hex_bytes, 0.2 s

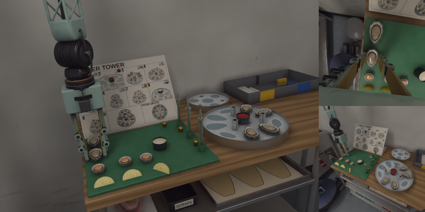R -268 466 778, 0 100 0, 95 0 31, 47. Base. Camera 505, -3 38 92, 100 9 0

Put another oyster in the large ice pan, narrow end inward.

80080976E800800800BFB800800800
